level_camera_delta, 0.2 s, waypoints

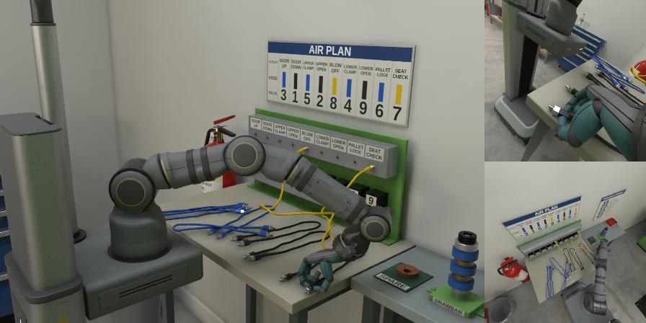R 154 579 937, -23 94 -25, -74 0 67, 2, tips 15 28 89, 16 48 91, 5 37 57. Base. Camera 1426, 0 28 96, 100 0 0

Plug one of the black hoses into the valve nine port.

R500500500500500500498t502510495i502490495m500500497 B500500500
